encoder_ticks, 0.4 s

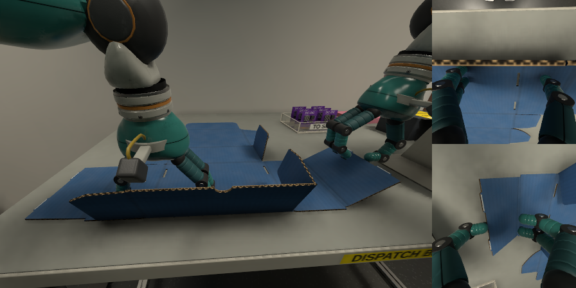R joints 74 71 -68 95 101 -73 -56, 480 -263 903, -2 25 -97, -5 97 26, 46, tips 0 -34 129, 12 30 131, -12 29 131. L joints 84 46 -79 112 75 -80 -6, 412 78 868, 11 -1 -99, 0 100 -1, 126, tips 0 73 145, 12 -70 147, -12 -70 147. Torso joints 478. Base. Head 0 25. Camera 199 -1 1064, 91 0 -42, 0 -100 0
2887,2857,1275,3126,3197,1219,1408,46,0,-34,129,12,30,131,-12,29,131,2999,2573,1150,3319,2897,1140,1984,126,0,73,145,12,-70,147,-12,-70,147,478,0,0,2048,2048,2332

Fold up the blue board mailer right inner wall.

2917,2837,1283,3147,3202,1198,1454,34,0,-21,127,12,30,131,-12,30,131,2995,2566,1140,3312,2885,1141,1985,111,0,63,148,12,-59,150,-12,-71,146,476,0,0,2048,2047,2332
